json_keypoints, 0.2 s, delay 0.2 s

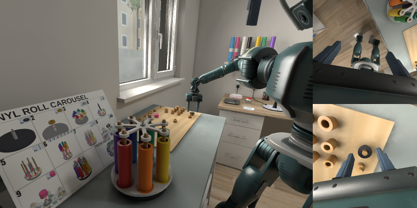R 76 -644 48, 0 0 -100, -94 33 0, 54. L 400 115 503, 0 0 -100, 0 -100 0, 110. Base. Camera 699 343 426, -31 -91 -29, -95 32 4
{"right": {"points": [76.3, -644.4, 167.7, 111.1, -656.7, 47.7, 41.3, -632.2, 47.7]}, "left": {"points": [400.4, 114.8, 622.7, 400.5, 49.7, 502.8, 400.4, 179.7, 502.7]}, "base": [0.0, 0.0, 0.000]}

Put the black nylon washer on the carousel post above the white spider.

{"right": {"points": [76.8, -644.2, 156.2, 111.1, -656.6, 36.0, 41.3, -632.1, 36.4]}, "left": {"points": [400.6, 114.5, 622.7, 400.7, 49.5, 502.7, 400.6, 179.5, 502.7]}, "base": [-0.1, 0.1, 0.000]}
